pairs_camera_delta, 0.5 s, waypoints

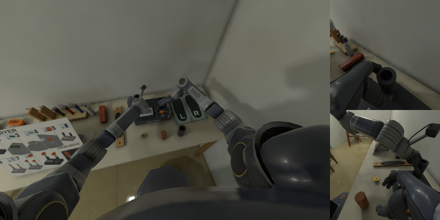R -10 38 699, -5 93 36, -100 -7 5, 52, tips 15 13 124, 24 80 125, 6 81 125, -10 40 66, -21 40 59. L -198 -64 811, 17 3 99, 95 27 -17, 41, tips 15 -18 124, 24 -73 125, 6 -74 126, -10 -43 56, -22 -42 51. Base. Camera 744, 0 -56 -83

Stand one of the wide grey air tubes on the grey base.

R: position x=+0 y=+0 z=+0 grip=+16 thumb thumb_x=+1 thumb_y=-8 thumb_z=+0 index index_x=+0 index_y=+9 index_z=+0 middle middle_x=+1 middle_y=+8 middle_z=+0 ring ring_x=+0 ring_y=+0 ring_z=-1 little little_x=+0 little_y=+0 little_z=+0 | L: position x=-1 y=-1 z=-3 rotation rx=-0.1 ry=+0.0 rz=+0.0 grip=+13 thumb thumb_x=+0 thumb_y=+8 thumb_z=+0 index index_x=+0 index_y=-9 index_z=+0 middle middle_x=+0 middle_y=-9 middle_z=+0 ring ring_x=+0 ring_y=+1 ring_z=+1 little little_x=+1 little_y=+0 little_z=+0 | base forward=+0 left=+0 turn_left=+0.0
